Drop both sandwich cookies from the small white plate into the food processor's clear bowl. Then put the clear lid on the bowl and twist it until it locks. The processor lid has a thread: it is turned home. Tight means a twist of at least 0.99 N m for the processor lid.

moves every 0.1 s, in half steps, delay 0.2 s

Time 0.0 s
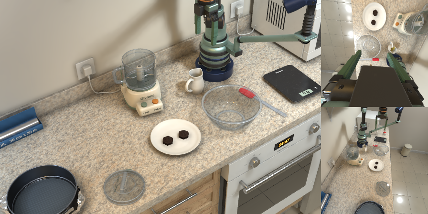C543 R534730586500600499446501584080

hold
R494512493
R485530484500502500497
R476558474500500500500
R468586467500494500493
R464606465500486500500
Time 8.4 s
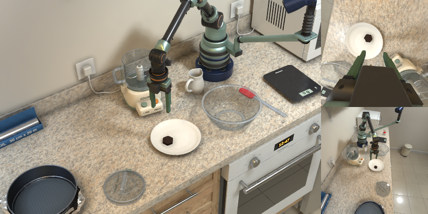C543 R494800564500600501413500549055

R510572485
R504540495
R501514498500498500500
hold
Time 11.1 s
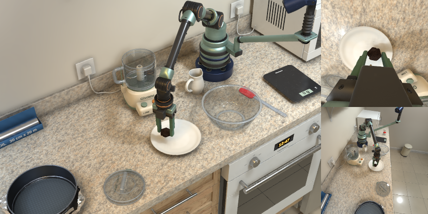C543 R493814562500600500412500548043

R452400561500518500500
R449406568501518498500
R446412576503520499500
R448418583501522498500
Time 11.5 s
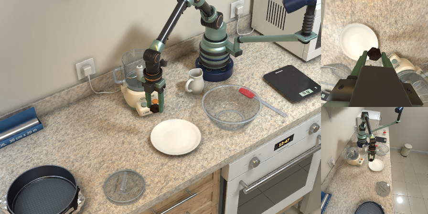C543 R482790577500600500420500560043

R450424588500524500500
R452430593500524500500
R455436598501526498500
R459444604501528498500
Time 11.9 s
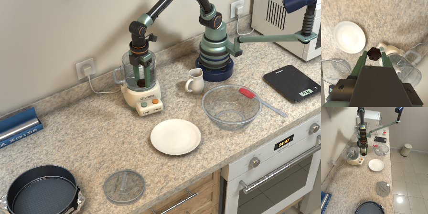C543 R472776593500600500430500571043

R465458611500530500500
R471476611500528500500
R481510591501524498500
R488542562501516498500
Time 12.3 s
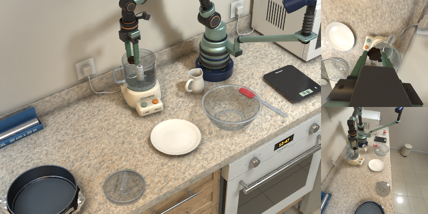C543 R465767616499600500446500584043

R494564532500508500500
R498570510
R500564500
R501550498500500500509
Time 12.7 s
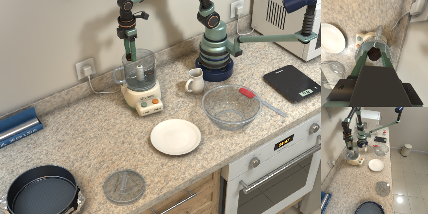C543 R463778625500600500453500588043

R500528500
hold
hold
hold
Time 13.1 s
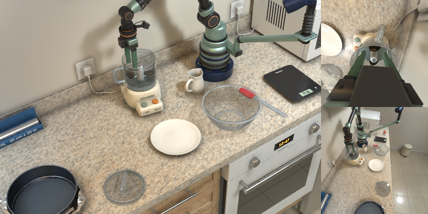C543 R463785625500600500453500588052

hold
hold
hold
hold
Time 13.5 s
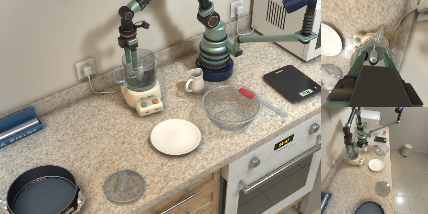C543 R463785625500600500453500588052

R500478500
R499454497
R497442486500498500500
R492446469500494500500
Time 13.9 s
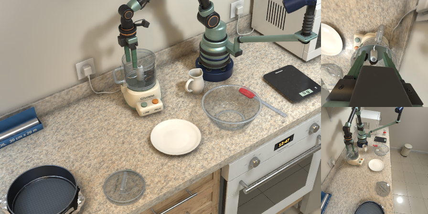C543 R463778624500600500453500588052

R482468434499488502500
R474492403495482507500
R473514383491478514500
R476526376487478518497
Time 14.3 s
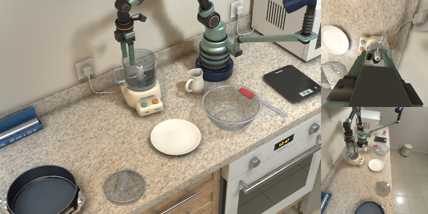C543 R460773612498600499446500584052

R482534371483480523500
R487538369478480526500
R493540369474480529500
R499542371472482528500
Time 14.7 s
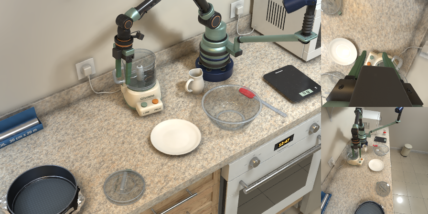C543 R455780582482597484432500573049

R505544372471482527500
R510546371471482526497
R514548373471482526500
R517550376470484523500
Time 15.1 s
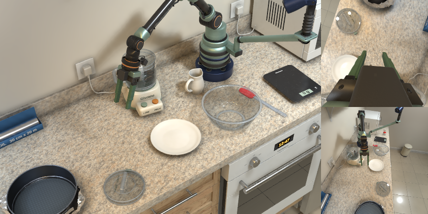C543 R456788559470589465424500565049

R520552379471486519500
R521556382475486516500
R519562387480486514500
R515566399485488511500
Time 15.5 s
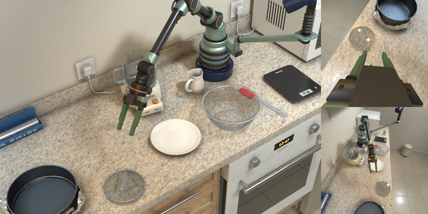C543 R459799534463575446418500557046

R507558424492492505500
R499546451
R496526475
hold
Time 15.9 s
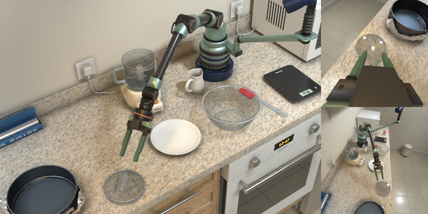C543 R460811518463570439414500552046

hold
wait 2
R495514490499500502497
R488530481499500502495
R483546472
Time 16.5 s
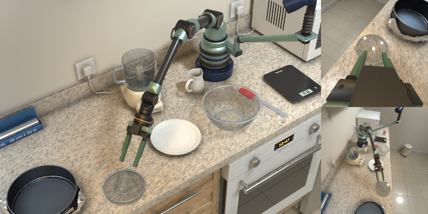C543 R460812516463570439414500552046

R480548467
R485540473497500501500
R489528483
R495514492
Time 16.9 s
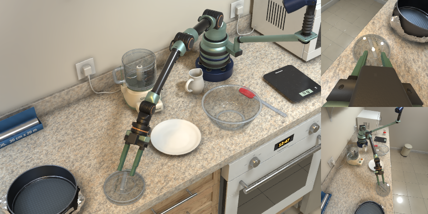C543 R457821510463570438414500551041

hold
hold
R500500500500500500460
hold
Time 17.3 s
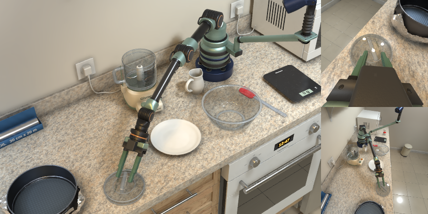C543 R456824509463569438414500551041

hold
hold
hold
hold
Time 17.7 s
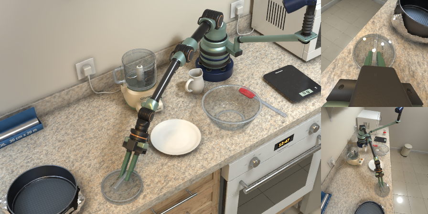C543 R456824509463569438414500551013

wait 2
R502486507
R504472518501502498500
R504464534
R503468548500504500500
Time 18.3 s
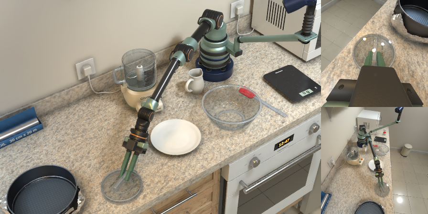C543 R456822510462569438414500552013

R502472558500504500500
R502480575500506500500
R504486591500508500500
R506492603500508500500
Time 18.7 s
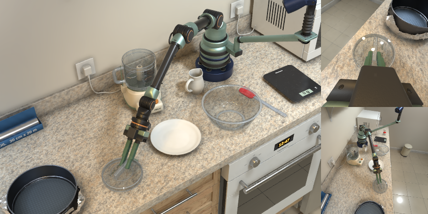C543 R456816521461569439416500554013

R508500610503510499500
R512510611503510499500
R512520609500510500500
R513530590500508500500
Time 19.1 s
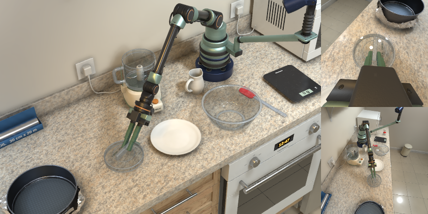C543 R459815545457569442420500560013

R510536566503506499500
R507534539
R503532520500502500511
R501520509
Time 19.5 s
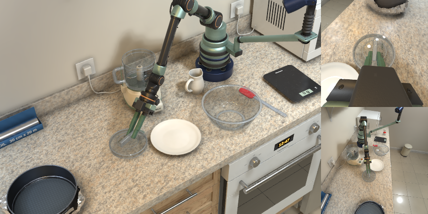C543 R461820559454569444423500563013

hold
hold
R500502500
R500500500506500496500
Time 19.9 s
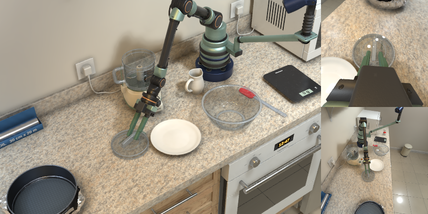C543 R461824561454569444423500564024

R499500497512500492500
R497500497518500485500
R497502497524500481500
R497500497527500478500
R497502497528500476500
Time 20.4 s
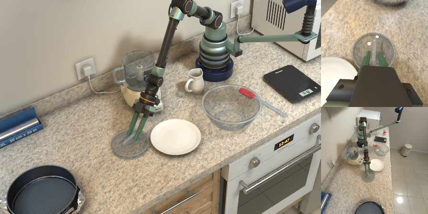C543 R461824560460577451423500564024

R495502496529500474500
R497502497529500474500
R497502497528500476500
R497504497528500476500
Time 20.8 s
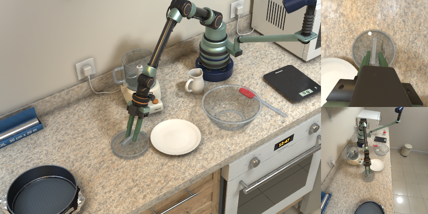C543 R460824559476593471423500564024

R497506497527500478500
R497504497525500479500
R498502495522500482500
R496502494516500487500
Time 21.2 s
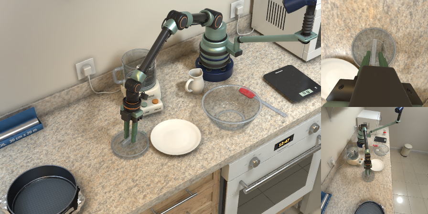C543 R459825559490599488423500564024

R499502497512500490500
hold
hold
R498498499
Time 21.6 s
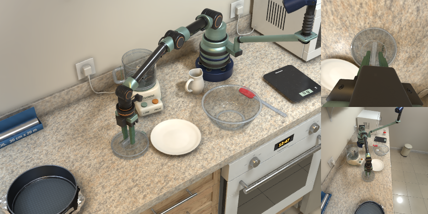C543 R459826558500600500423500564024

R498498499500500500476
hold
hold
hold
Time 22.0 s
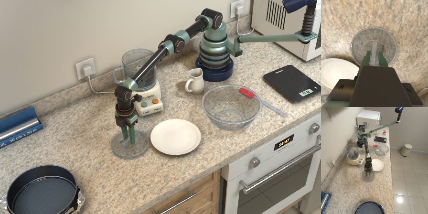C543 R459826558500600500423500564024

R500502500
hold
hold
hold
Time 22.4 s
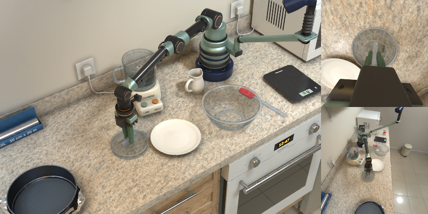C543 R459826558500600500423500564013

R499482502
R501458503
R500430506500502500500
R499410515
R496390528500504500500
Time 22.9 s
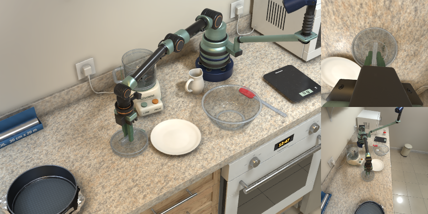C543 R459820559500600500423500564013

R497380542500506500500
R498380557500508500500
R497386570500510500500
R499392583501512498500
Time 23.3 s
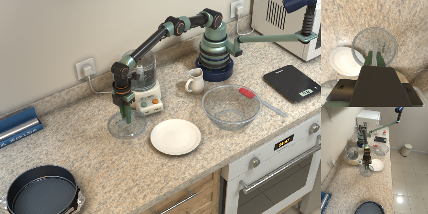C543 R458794567500600500426500567013

R502400592503514499500
R505410600501514498500
R511420607501516498500
R517432613501518498500
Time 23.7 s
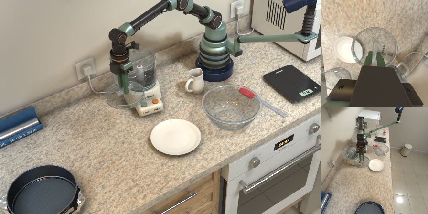C543 R458775583500600500432500573013

R524442618501520498500
R532458621501520498500
R538478621501520498500
R540512605501518498500
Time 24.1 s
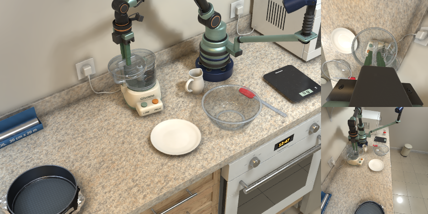C543 R462761607500600500442500581013

R536540582501516498500
R522548549
R509540521501504498500
R500522504
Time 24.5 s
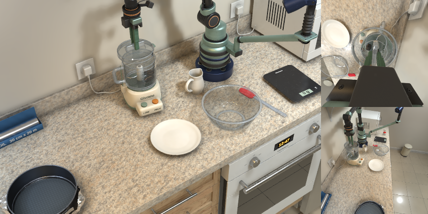C543 R470765628500600500452500588013

R500508500
hold
hold
hold
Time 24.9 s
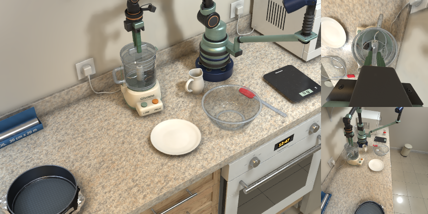C543 R471769629500600500453500588013

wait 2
R498502499
R498506499
R500510500
R500510500
R500510500
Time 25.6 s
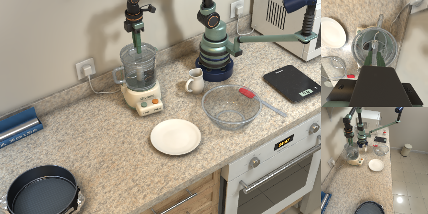C543 R470770629500600500453500588013

R500510500
R500510500
R500508500
R500512500
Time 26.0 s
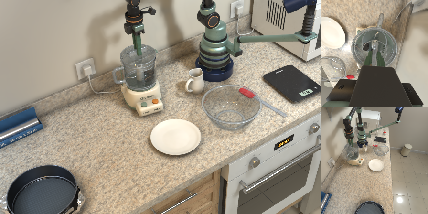C543 R470772629501600500453500588013

R500516500
R500520500
R501522503
R501522503
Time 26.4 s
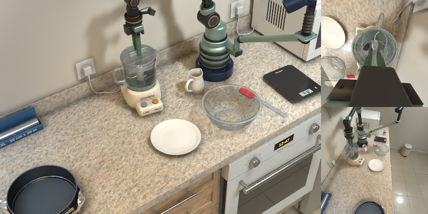C543 R470773628502600501453500588013

R499514502
R500510500
R502510501
hold
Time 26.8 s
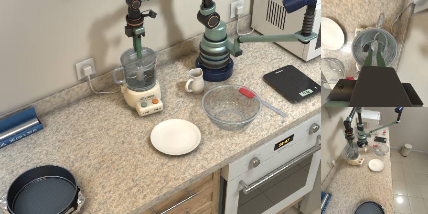C543 R470775629499600499453500588013

hold
hold
R502510501501506496500
R502516501501516498500
R502520501501530498500
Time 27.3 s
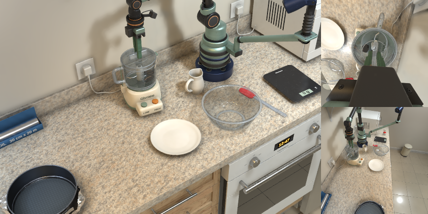C543 R470775629498600499453500588013

R500522500501544498500
R500524500501552498500
R500522500501554498500
R500522500501554498500
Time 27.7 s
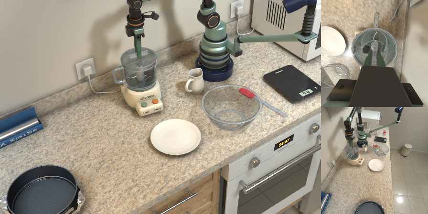C543 R471776629498600499480501598013

R500524500501552498500
R500524500501552498500
R500522500501548498500
R500522500501540498500
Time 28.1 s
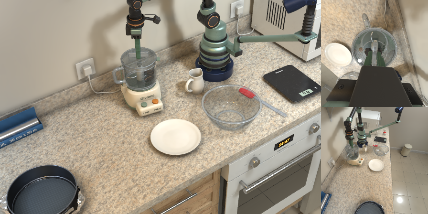C543 R470776629498600499509501600013

R500524500501530498500
R500524500501522498500
R500522500500518500500
R500522500500518500500
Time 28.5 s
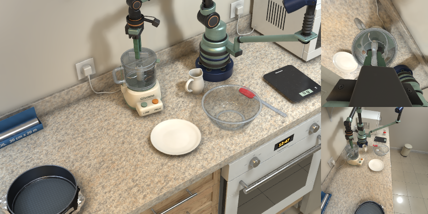C543 R470776629499600499529501596015

R500524500500520500500
hold
R500524500500514500500
hold
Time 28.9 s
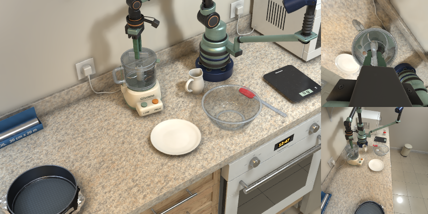C543 R470776629499600499535501594017

hold
R500520500500510500523
R500516500
R500510500
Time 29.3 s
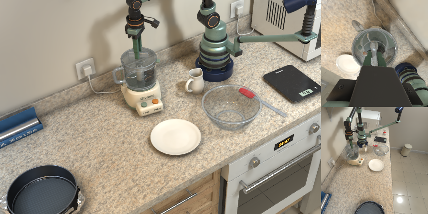C543 R470776629499600499536501593017

R506502502501508498511
R502484501
R505460498500502500526
R511432489500496500500
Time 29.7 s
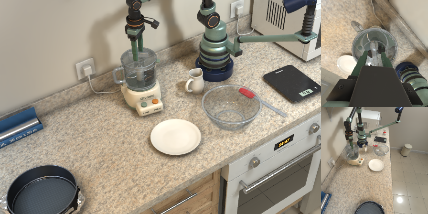C543 R471774629499600499539501592056

R523416479500490500513
R538422467500486500500
R550440459500482500500
R546464464500482500500
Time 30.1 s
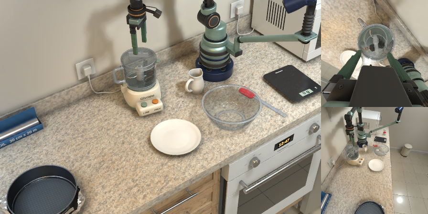C543 R475760624499600499533501594080

R533480474500488500500
R518492487501494498500
hold
R500500500
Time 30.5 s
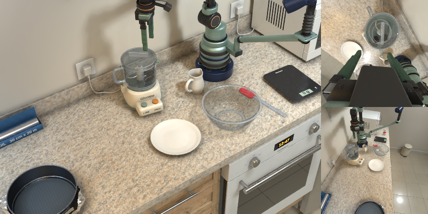C543 R483754619499600499524501597080

hold
hold
hold
hold
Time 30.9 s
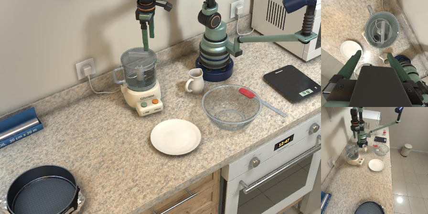C543 R483754619499600499524501597080

hold
hold
hold
hold
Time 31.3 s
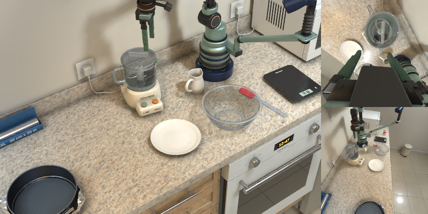C543 R483754619499600499524501597080

done
